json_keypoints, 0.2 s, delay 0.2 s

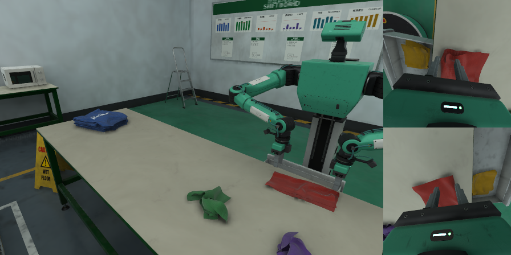R 554 -52 877, 0 0 -100, -100 1 0, 40. L 516 207 853, 0 0 -100, 100 0 0, 38. Base. Camera 1563 296 1459, -67 -64 -37, -69 72 0
{"right": {"points": [554.3, -52.3, 996.8, 583.9, -52.7, 876.7, 524.2, -52.2, 876.9]}, "left": {"points": [516.2, 206.8, 973.0, 544.5, 206.9, 852.9, 486.8, 206.7, 853.1]}, "base": [0.0, 0.0, 0.000]}

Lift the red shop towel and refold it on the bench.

{"right": {"points": [554.3, -52.2, 996.8, 583.9, -52.7, 876.7, 524.1, -52.1, 876.9]}, "left": {"points": [516.2, 205.3, 978.5, 544.5, 205.6, 858.3, 486.7, 205.4, 858.6]}}
